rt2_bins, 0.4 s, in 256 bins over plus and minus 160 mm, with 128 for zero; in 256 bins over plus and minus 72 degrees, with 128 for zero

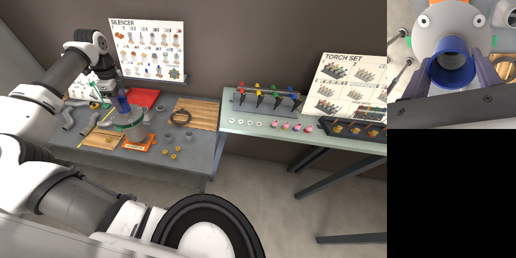R 630 403 260, -1 0 -100, 97 23 -1, 56. Base. Head 11 49. Camera 247 16 610, 65 13 -75, 20 -98 0

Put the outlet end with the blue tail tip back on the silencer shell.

0 127 128 123 128 128 128 148 128 128 128 128 128
